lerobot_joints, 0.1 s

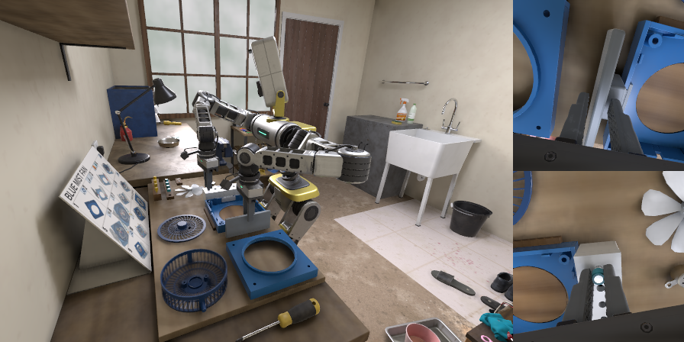R joints 114 0 -111 91 -65 70 75, 381 64 99, 0 0 -100, 12 -99 0, 14. L joints 123 83 -122 130 -86 89 -134, 312 320 87, -1 0 -100, -2 -100 0, 24. Torso joints 368. Base. Camera 590 959 514, -40 -84 -36, -91 42 3
{"right_j1.pos": 114.1, "right_j2.pos": 0.2, "right_j3.pos": -111.3, "right_j4.pos": 91.2, "right_j5.pos": -64.7, "right_j6.pos": 70.1, "right_j7.pos": 75.2, "right_grip.pos": 12, "left_j1.pos": 123.4, "left_j2.pos": 82.8, "left_j3.pos": -122.0, "left_j4.pos": 130.4, "left_j5.pos": -85.7, "left_j6.pos": 88.7, "left_j7.pos": -134.4, "left_grip.pos": 22, "t1.pos": 368.1, "forward.pos": 0.0, "left.pos": 0.0, "turn_left.pos": 0.0}

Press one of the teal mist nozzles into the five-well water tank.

{"right_j1.pos": 113.6, "right_j2.pos": 0.0, "right_j3.pos": -111.7, "right_j4.pos": 91.2, "right_j5.pos": -65.2, "right_j6.pos": 69.6, "right_j7.pos": 75.3, "right_grip.pos": 0, "left_j1.pos": 123.4, "left_j2.pos": 82.7, "left_j3.pos": -122.0, "left_j4.pos": 130.3, "left_j5.pos": -85.7, "left_j6.pos": 88.6, "left_j7.pos": -134.5, "left_grip.pos": 22, "t1.pos": 368.1, "forward.pos": -0.2, "left.pos": 0.0, "turn_left.pos": 0.0}
